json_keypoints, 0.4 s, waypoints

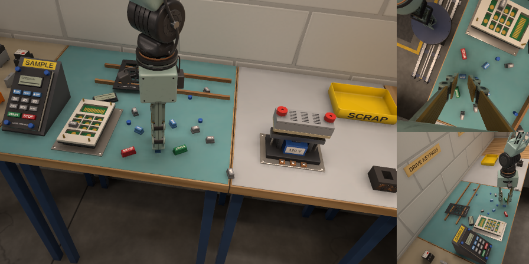R 554 -303 55, 0 2 -100, 96 27 0, 33. Camera -35 -449 669, 71 5 -70, 13 -99 6
{"arm": {"points": [554.7, -304.5, 174.7, 528.8, -309.8, 54.7, 580.2, -295.4, 54.8]}}

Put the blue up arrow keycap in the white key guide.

{"arm": {"points": [553.4, -301.0, 160.3, 527.7, -307.5, 40.3, 579.2, -293.2, 40.4]}}
